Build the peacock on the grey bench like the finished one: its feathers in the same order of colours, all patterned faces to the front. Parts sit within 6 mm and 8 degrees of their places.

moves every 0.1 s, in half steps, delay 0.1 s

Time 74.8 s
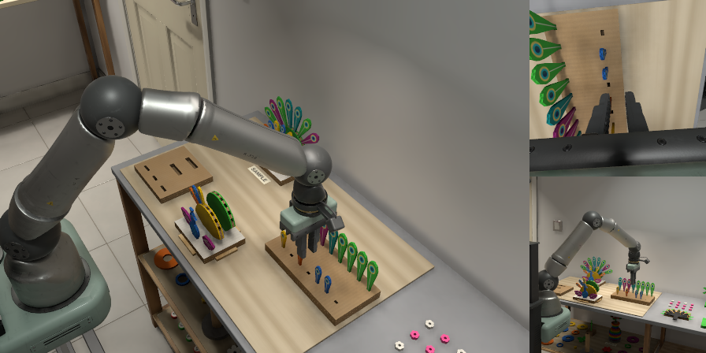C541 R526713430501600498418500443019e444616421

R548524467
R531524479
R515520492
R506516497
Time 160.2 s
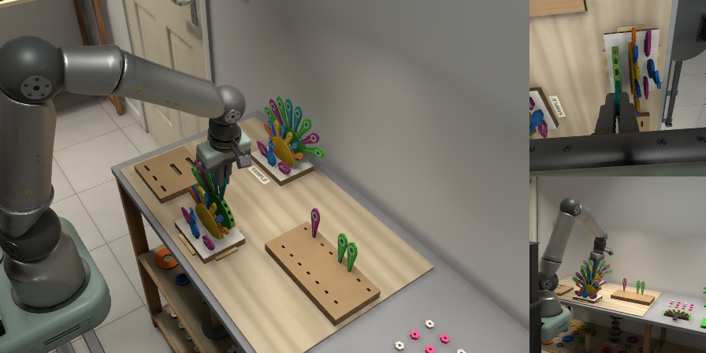C541 R475698474491599513418500443005e412598426

hold
hold
R502484498
R503466495
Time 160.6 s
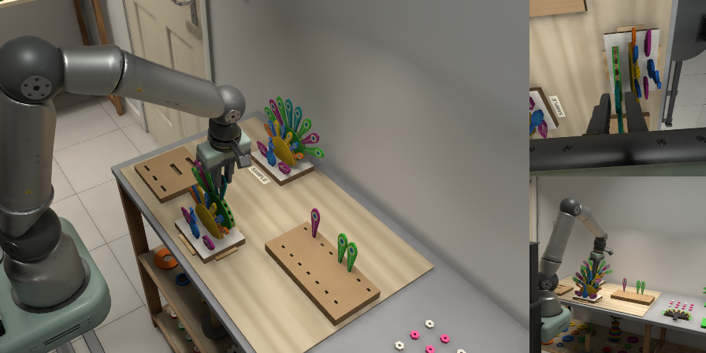C541 R475698474490599513418500443018e411598426

R507456493
R514458488
R534468481
R554482472498500498500
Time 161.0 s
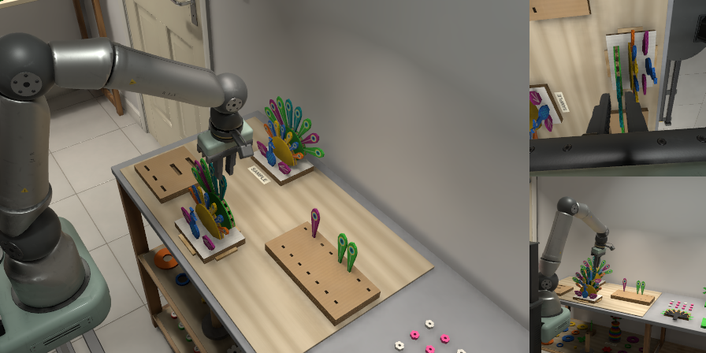C541 R478689472491599513418500443018e409597426

R575498462
R587508459495500497500
R593516458493500495500
R593520458493500495500
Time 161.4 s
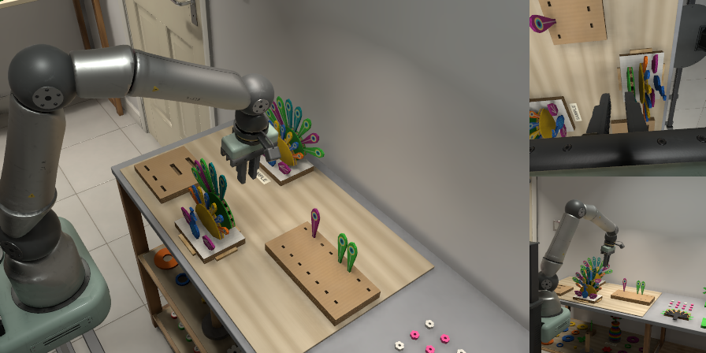C541 R495689463492599511418500443018e423603421

R594522456493500495500
R595524458495500495500
R593526458495500495500
R593528456493500495500
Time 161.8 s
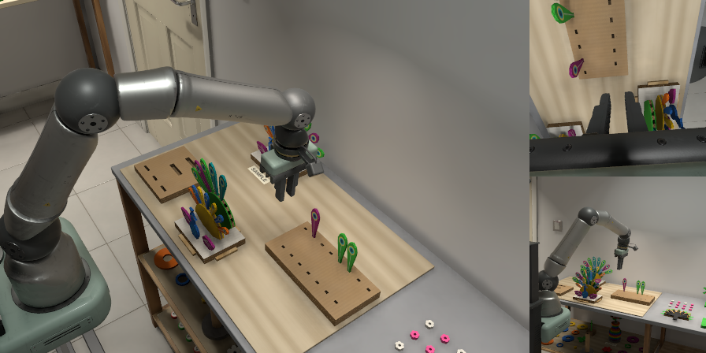C541 R516693454496600506418500443018e439612419

R593528458493500495500
R591528460495500495500
R587532463495500495500e564564495
R580534464495500497500
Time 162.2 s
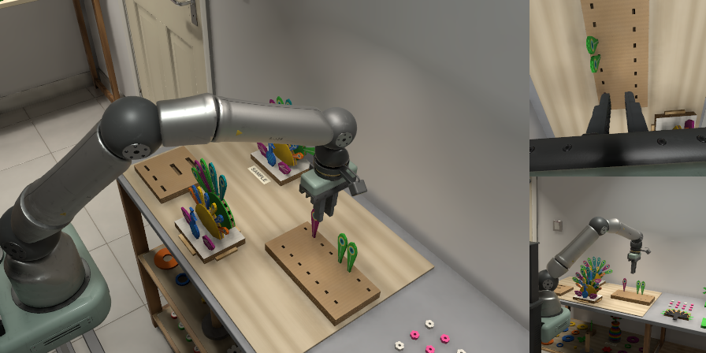C541 R536700445499600502418500443018e453626418

R561534473
R538532484498500498500
R519524493
R506518497
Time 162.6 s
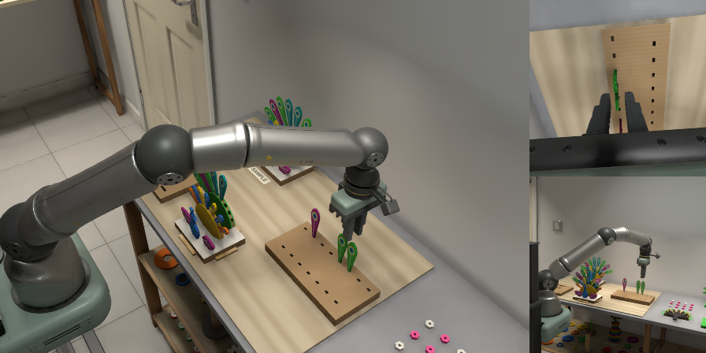C541 R547707440499600500418499443018e461635418

hold
hold
hold
R500512500
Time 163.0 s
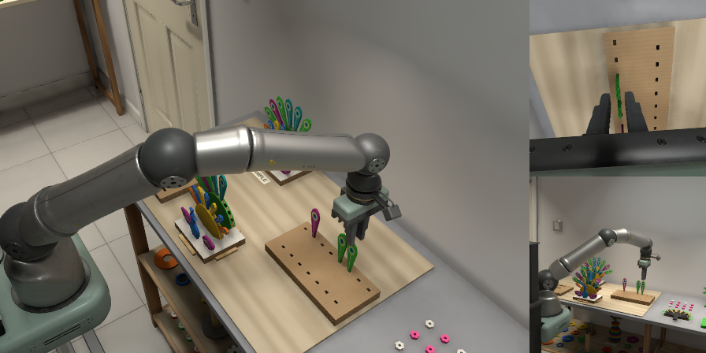C541 R548709439500600500418500443018e461635418

R500526500
R500534500
R500534500
R500530500
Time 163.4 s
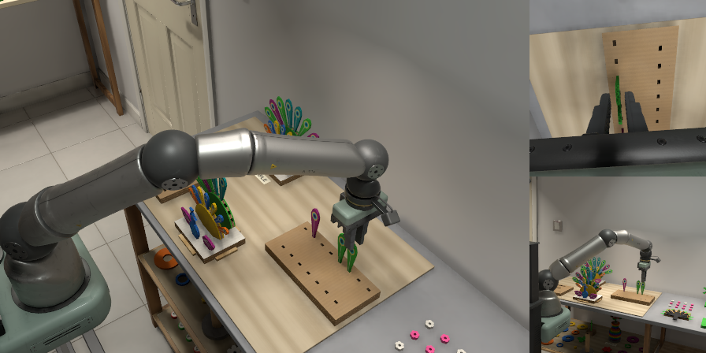C541 R548714439500600500418500443018e462637418

R500524500
hold
R500502500
R500500500500500500488
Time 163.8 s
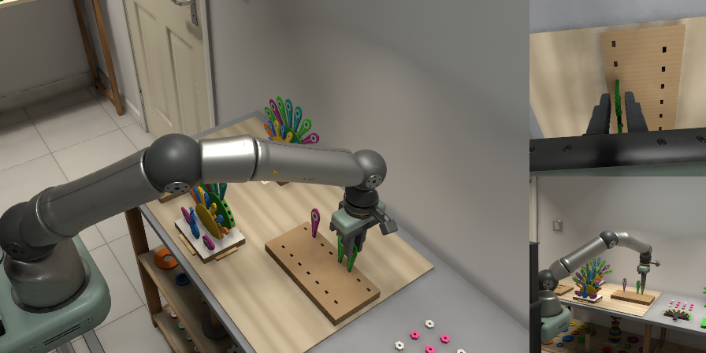C541 R548718439500600500418500443018e463638418

hold
hold
hold
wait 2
R500486500
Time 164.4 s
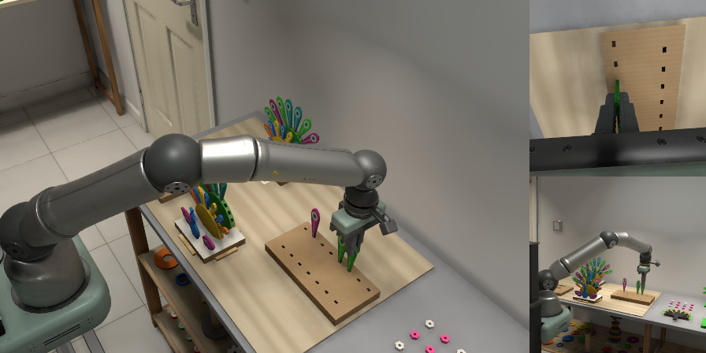C541 R548718439500600500418500443005e463638418

R500470500
R497464496
R491466491
R467466485504500501500
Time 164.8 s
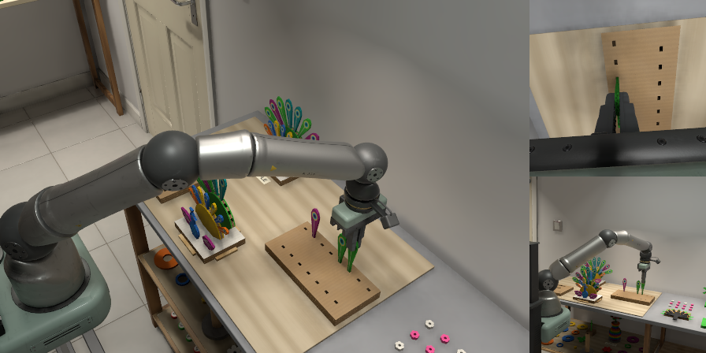C541 R547712439500600500418500443005e461635417

R443464484507500505500
R420464496511500508500
R405466514516500512500
R399464525518500513500
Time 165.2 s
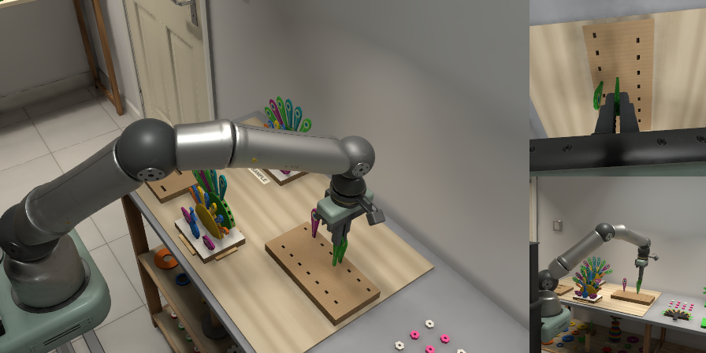C541 R534705437496600506418500443005e449622411

R400466533518500513500
R403468541520500513500
R404468545520500515500
R404470551521500517500
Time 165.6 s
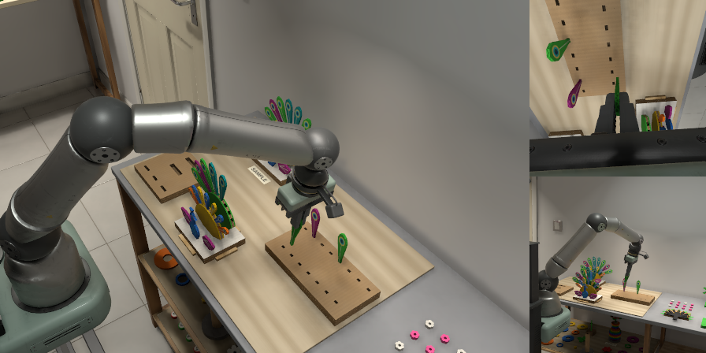C541 R512697445487597520418501443005e435611409

R405474555523500517500
R409478554522500515500e453476495
R417484553520500513500
R436494544514500510500
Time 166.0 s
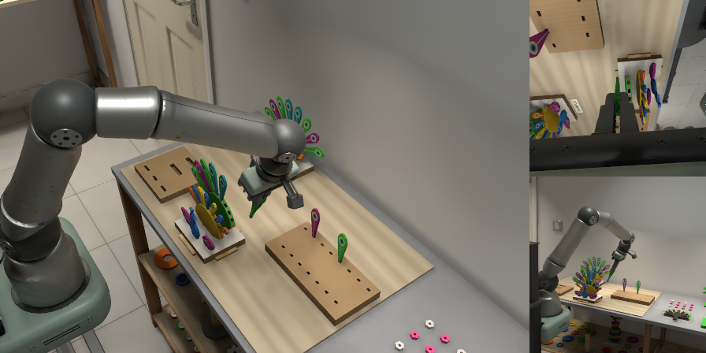C541 R491692456477591535418501443005e424605409

R456504533
R477512520503500504500
R490514512
R499510506
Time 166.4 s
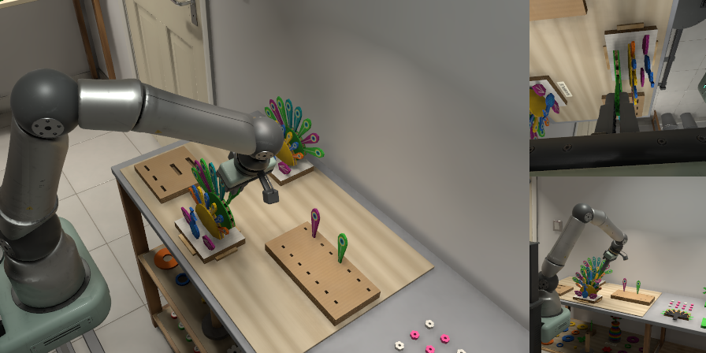C541 R483693462473588539417500443005e422604411

R498506502
hold
R500502500
hold
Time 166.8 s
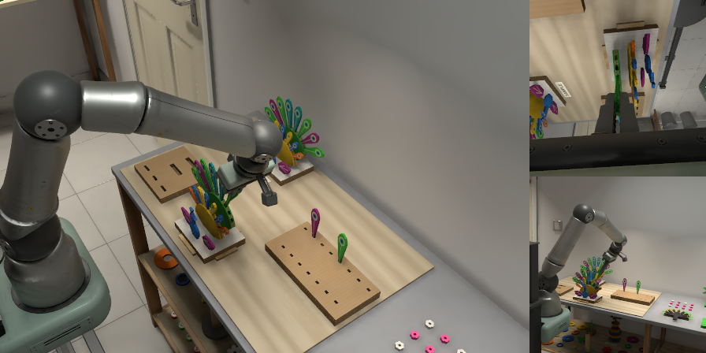C541 R483695463473588539418500443005e422604410

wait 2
R498502502
R499506504
R497508505
R497510505
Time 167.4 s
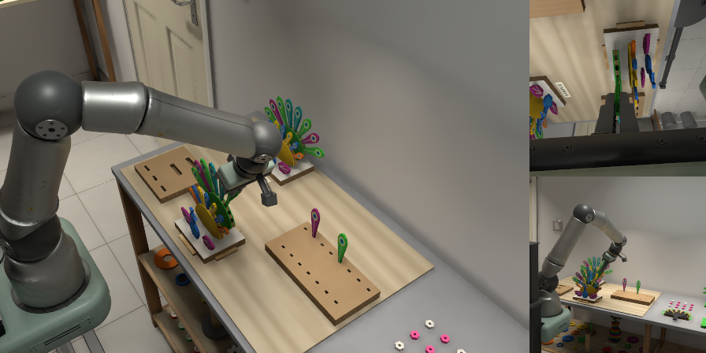C541 R482695464473588539418500443005e423604410

R497510505
R497510505
R497510505
R497510505
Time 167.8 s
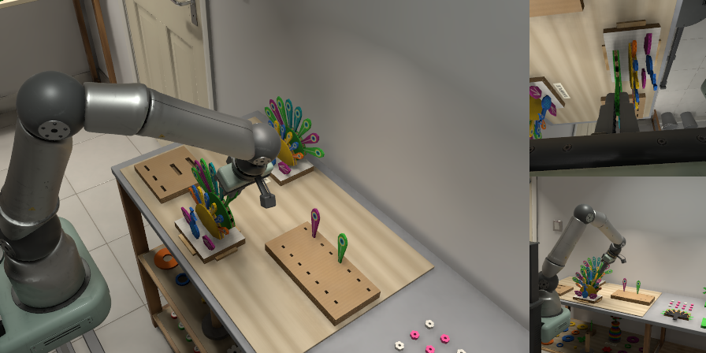C541 R482698465473588539418500443005e423605411

R498510502
R498508502
R497510505
R497510505
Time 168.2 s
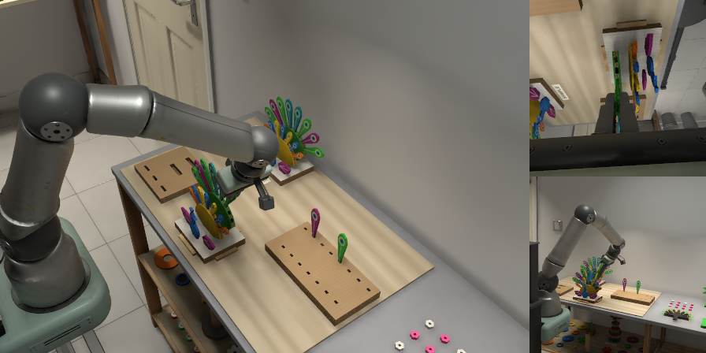C541 R481700465473588539418500443005e424605410

R497510505
hold
hold
R500500500
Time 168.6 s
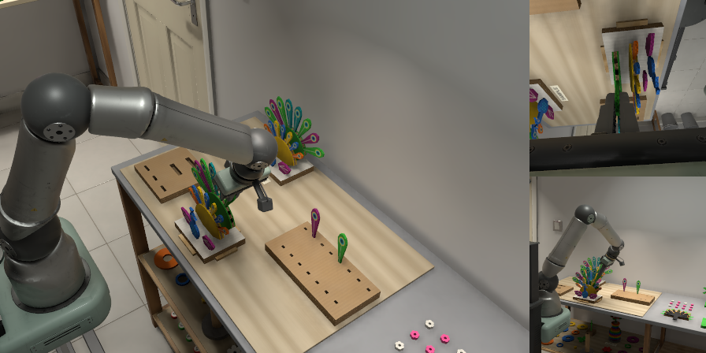C541 R480701466473588539418500443005e425605410

hold
R500500500500498500513
hold
hold
hold
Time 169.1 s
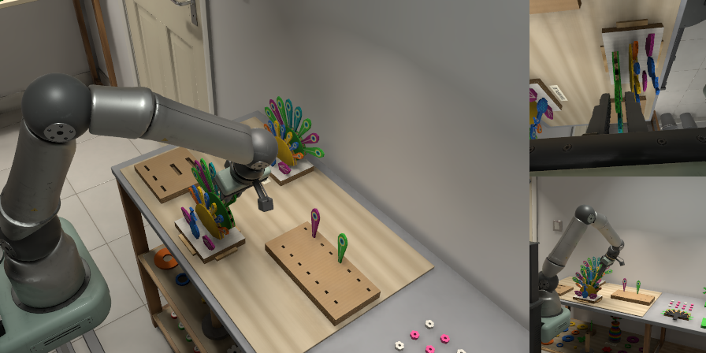C541 R481701466473588539418500443018e425605410

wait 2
R505486493
R510470486
R516462484
R524462484500500498500
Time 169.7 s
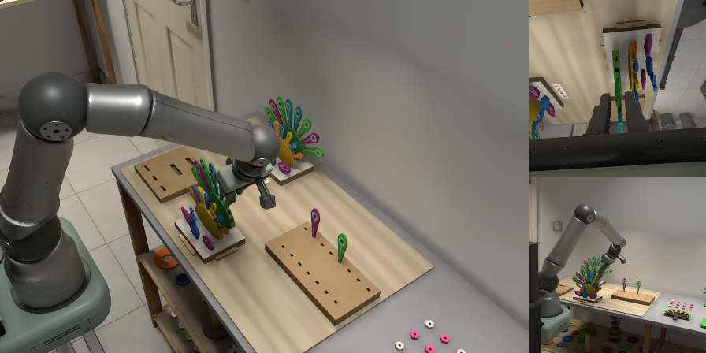C541 R483696464473588539418500443018e423605410

R543474490493500495500
R566490494487500492500
R589508503480500487500
R600520505473500482500
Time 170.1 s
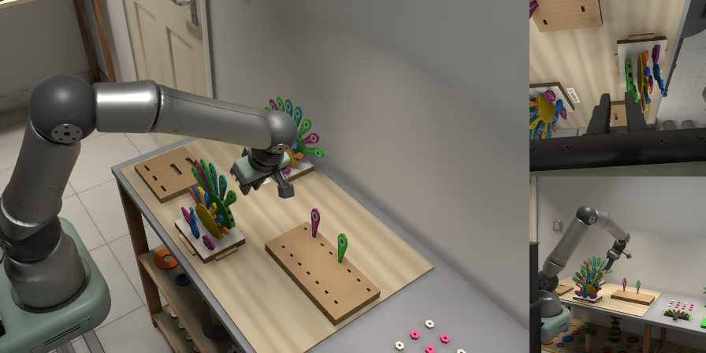C541 R496693462478593531418500443018e430608412

R604526509470500478500
R605532511470500478500
R600538509470500478500
R591540511473500480500
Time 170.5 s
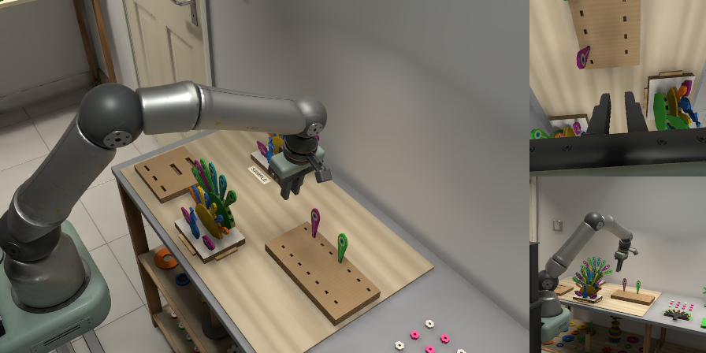C541 R519700464493599509418500443018e444617421

R568538508482502487500
R543536506491502491500
R521528503
R505520503
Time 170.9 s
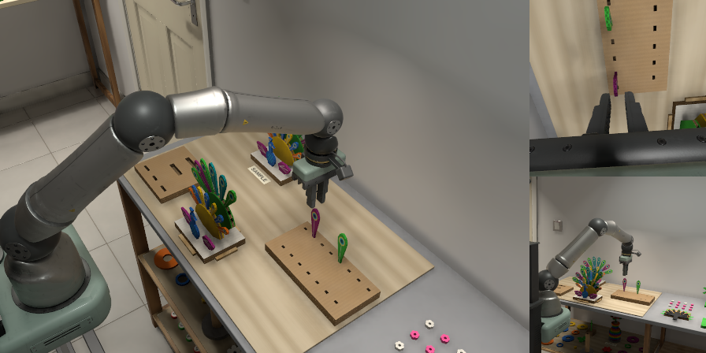C541 R529707466500600500418500443018e452623427

hold
hold
hold
R500512500
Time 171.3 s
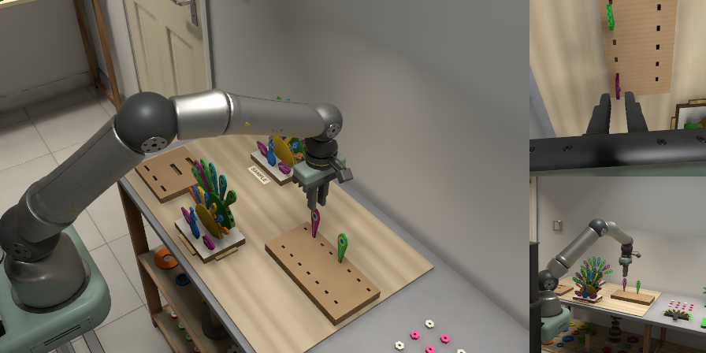C541 R529709466500600500418500443018e452623427

R502526500
R502534500
R500534500
R500530500
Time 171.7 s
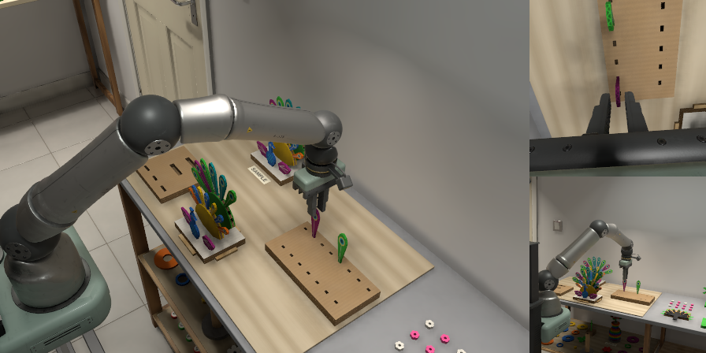C541 R530715466500600500418500443018e454625427

R500522500
R498512500
R498504500
hold
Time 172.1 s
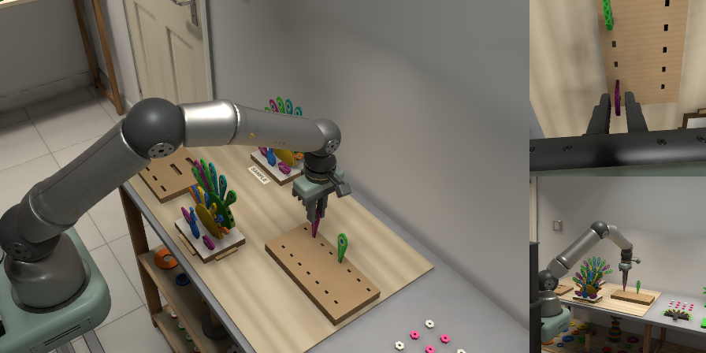C541 R529718466500600500418500443018e454626427

R502498500500500500488
hold
hold
hold
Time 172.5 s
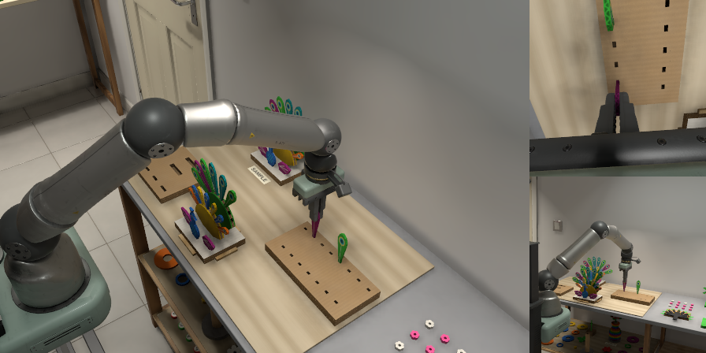C541 R530718466500600500418500443005e455626427

hold
hold
R498488500
R498472500
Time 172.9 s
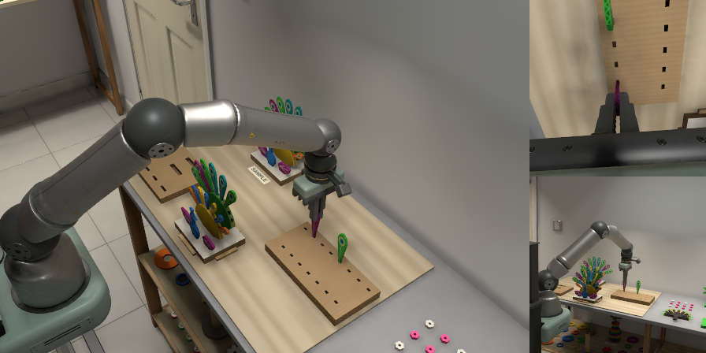C541 R529717466500600500418500443005e454626427

R498460498502500502500
R493456497505500503500
R480454491514500510500
R465454485522500515500
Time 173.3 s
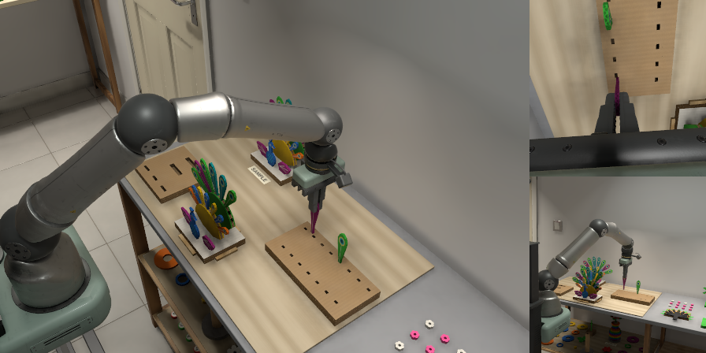C541 R527708465497600505418500443005e451623424

R459462482527500518500
R453472481527500520500
R448478479530500522500e483494440
R446482478530500522500
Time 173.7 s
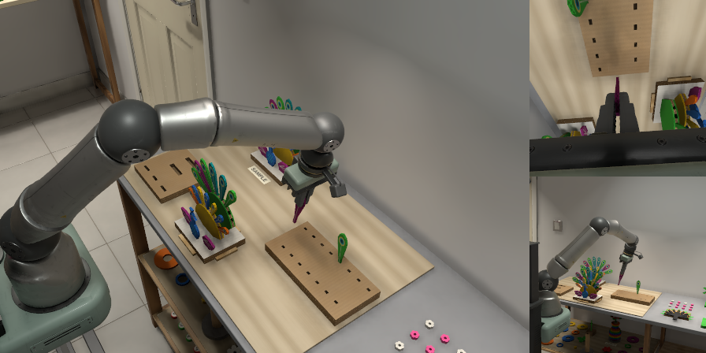C541 R517701461483595526418500443005e447620413

R444488478530500522500
R442490480529500520500
R442492480529500520500
R440498481529500520500
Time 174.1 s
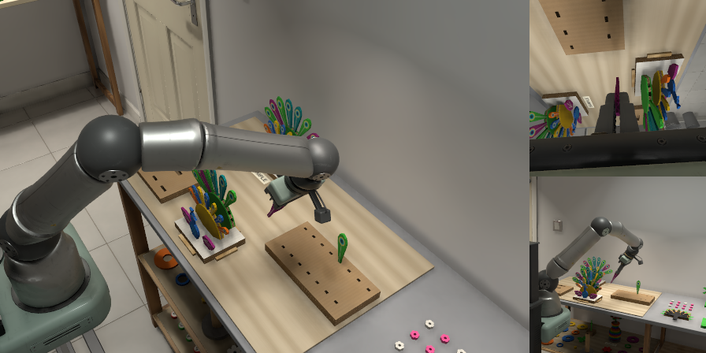C541 R505698456469584546417501444005e442619401

R441502483527500520500
R443502486525500519500
R450510493518498513500
R460514500511498506500
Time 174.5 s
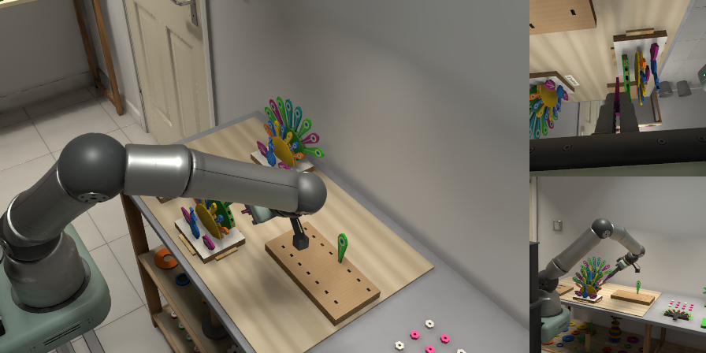C541 R492699453459569560418500443005e438620392

R475514506
R487512508
R495508509
R499504504
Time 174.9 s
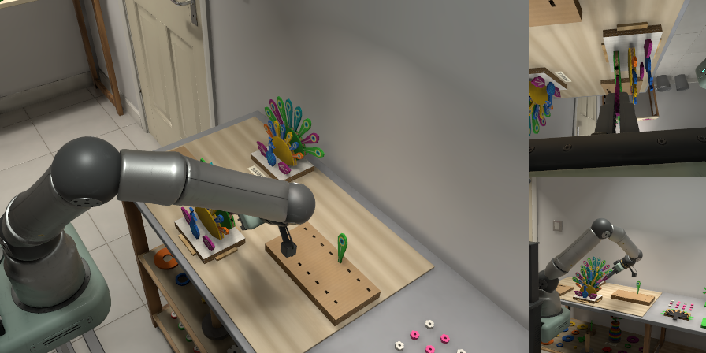C541 R488702455459568561418501443005e438620391

R498502502
hold
R500500500
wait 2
R498502502
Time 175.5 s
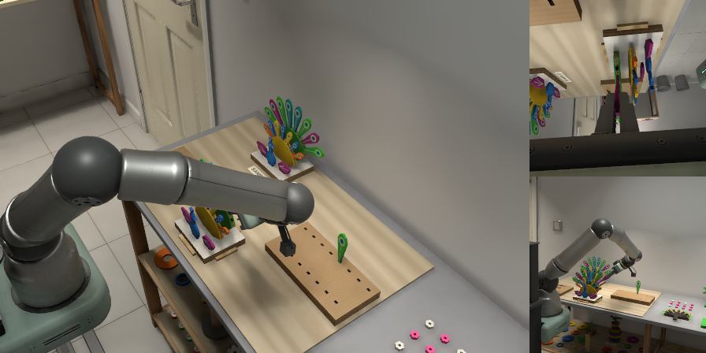C541 R488702455459568561418501443005e438620391

R497504505
R497506507
R497508507
R495508507
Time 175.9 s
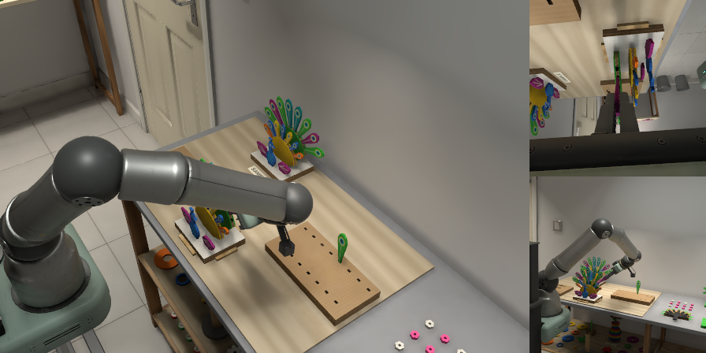C541 R488703456459568561418501443005e438620392

R495508505
R495508507
R495508507
R495506507
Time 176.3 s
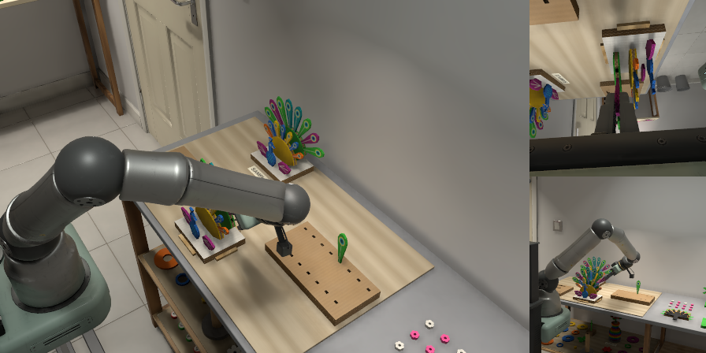C541 R486705458459568561418501443005e438620392

R495506507
R495508507
R497508507
R497508507
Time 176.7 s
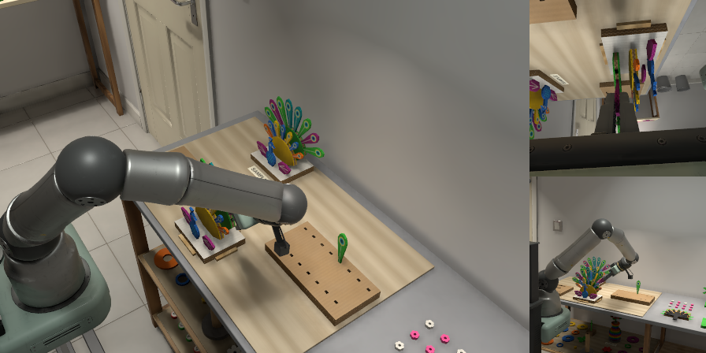C541 R485707459459568561418501443005e439620392

R497506505
hold
hold
R500500500500500502513
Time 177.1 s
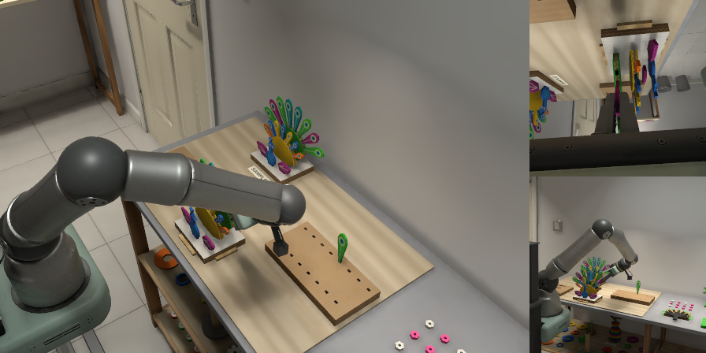C541 R485708460459568561418501443005e439621392

hold
hold
hold
R507488491
R515476480
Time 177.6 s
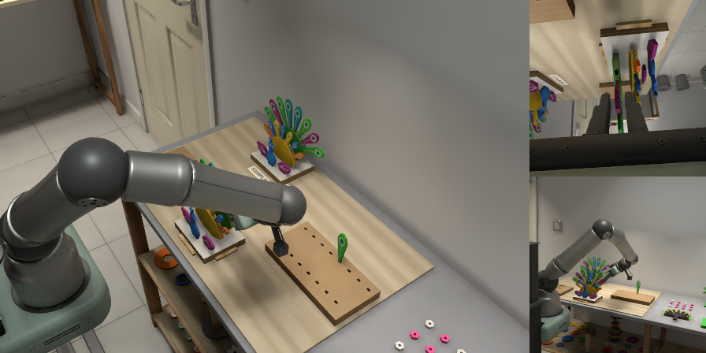C541 R485707459458567561418500443018e439621392

R526466468498500498500
R537460460493500495500
R549464462486500490500
R560474469478500485500
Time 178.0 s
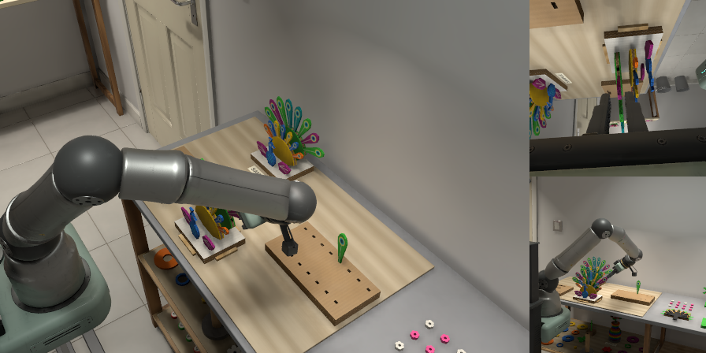C541 R492699452460571558418500443018e438619393

R567484478473500482500
R570492481471500480500
R573500487471500480500
R577504490470500478500
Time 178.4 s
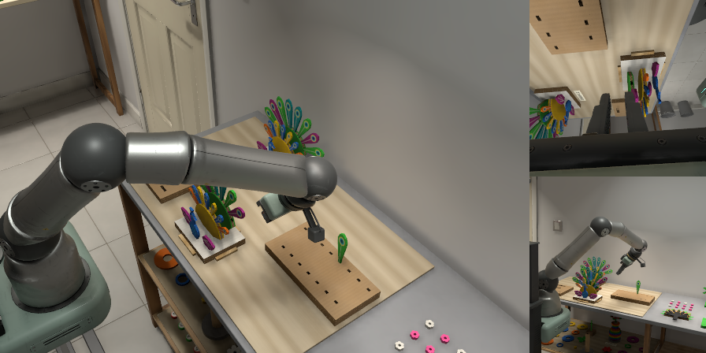C541 R507696447471586542418500443018e441619401

R578510492470500478500
R576512497471500480500
R577516499471500480500
R579520498470500478500
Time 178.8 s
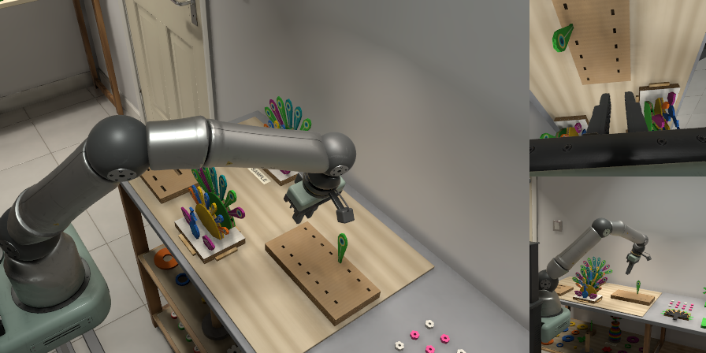C541 R524698446485596522418500443018e449622410

R577524499471500480500
R571528504475500481500
R555532504482500489500
R539534502491500493500
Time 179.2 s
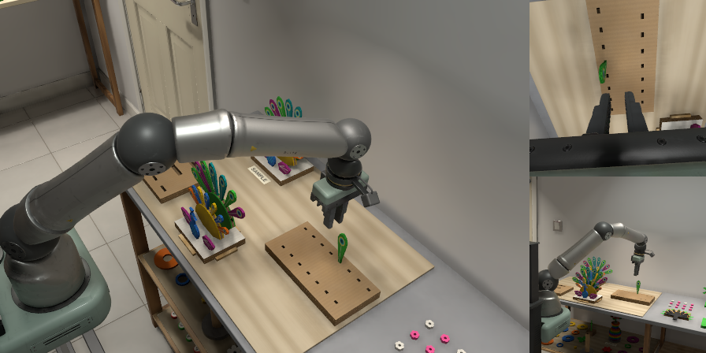C541 R539703446498600503418500443018e456629419

R521528503
R506518501
R498510500
hold
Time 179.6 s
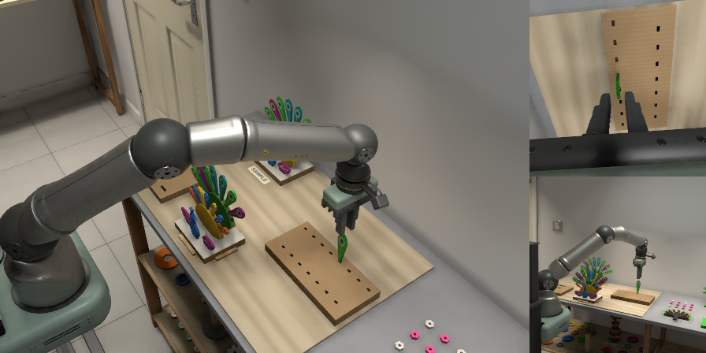C541 R543708446500600500418500443018e459631420

hold
hold
R500512500
R500524500
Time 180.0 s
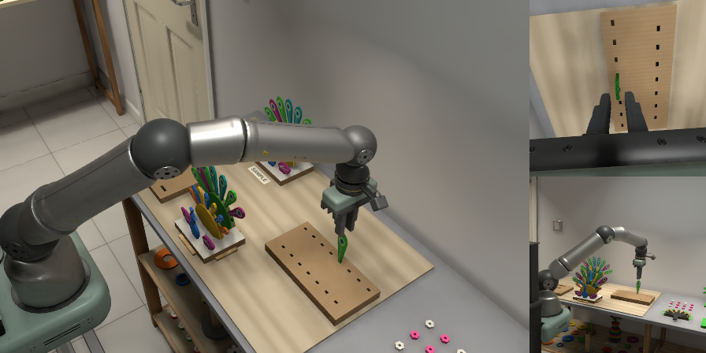C541 R543709446500600500418500443018e459632419

R502534500
R500536500
R500530500
R500522500
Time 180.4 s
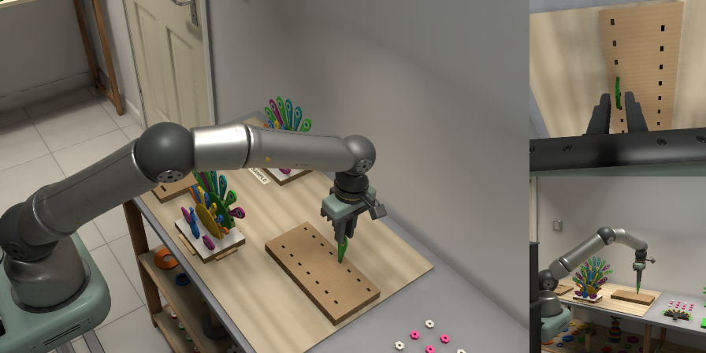C541 R543716446500600500418500443018e460634419

R500512500
hold
hold
R500500500498500500488
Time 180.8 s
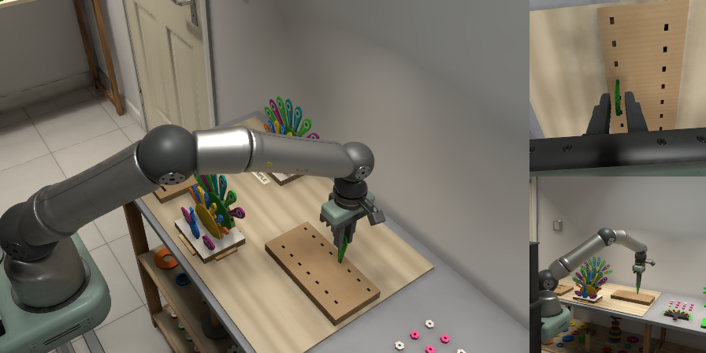C541 R543718446500600500418500443018e460634419

hold
R500500500500500500500
hold
hold
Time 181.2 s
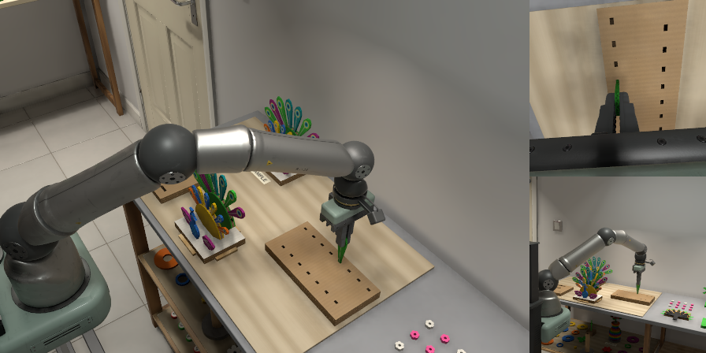C541 R543718446500600500418500443005e460634419

hold
R500486500
R500470500
R498458502504500501500
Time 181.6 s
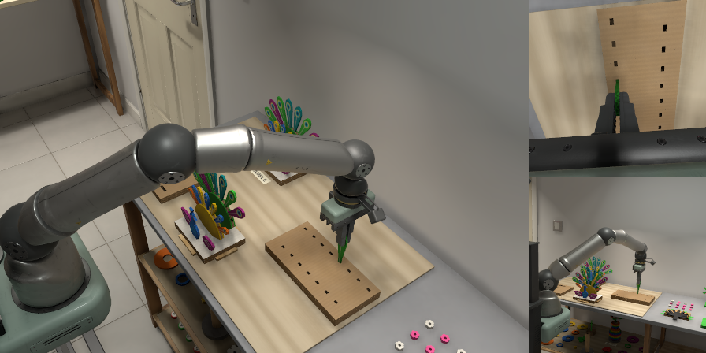C541 R543715446500600500418500443005e460633419

R492456503509500505500
R480464503516500512500
R468474503523500517500
R462488504529500520500
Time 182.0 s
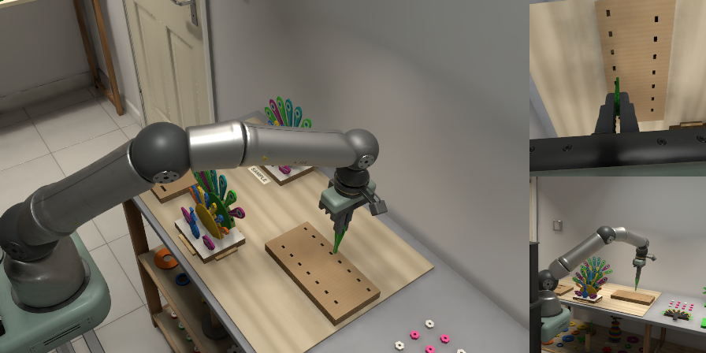C541 R539707447492599511418500443005e458632415

R458496504532500522500e499512452
R458502502530500522500e501518449
R458504500530500522500e499516454
R458506500530500522500e499518456
